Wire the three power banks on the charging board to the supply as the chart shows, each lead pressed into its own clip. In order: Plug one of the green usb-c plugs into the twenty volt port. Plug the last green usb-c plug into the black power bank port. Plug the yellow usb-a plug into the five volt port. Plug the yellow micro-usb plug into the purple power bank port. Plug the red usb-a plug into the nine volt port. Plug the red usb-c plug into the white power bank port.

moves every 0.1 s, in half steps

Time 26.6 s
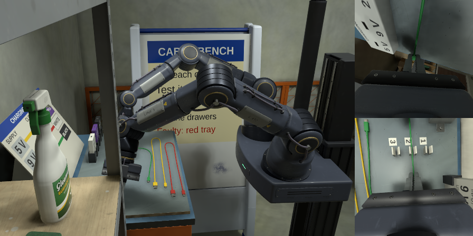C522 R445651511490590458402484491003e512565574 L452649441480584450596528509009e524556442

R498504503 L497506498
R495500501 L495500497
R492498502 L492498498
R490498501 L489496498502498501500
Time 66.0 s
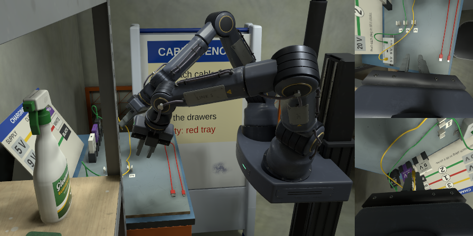C522 R443621529430571500476477406009e540531556 L473616460468589532595531509022e562540415

R426496519522472529500
R450498510517480519500
R460498504513486517500
R461500507511486516500
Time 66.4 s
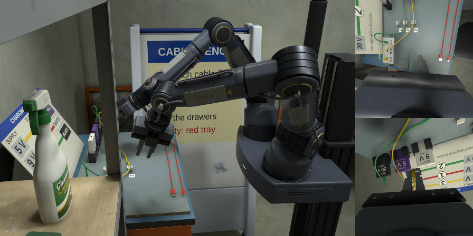C522 R431621531419559497495488401009e537536547 L473616460468589532595531509022e562540415

R457496507510484518500
R455498501514482520500
R456498500516482521500
R472498500511488513500
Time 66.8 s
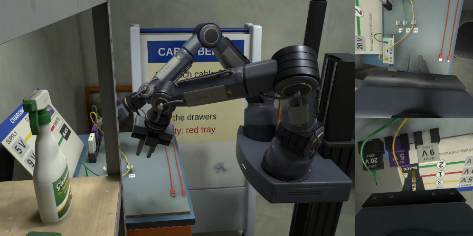C522 R421621532413549493507498400009e528541558 L473616460468589532595531509022e562540415

hold
hold
hold
hold
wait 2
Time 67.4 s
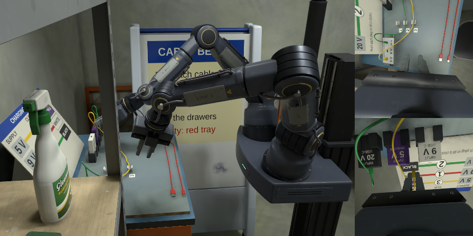C522 R420621532412547492509500400009e527542560 L473616460468589532595531509022e562540415

hold
R501500503
R496506511
R490514522
R487514534500498500500
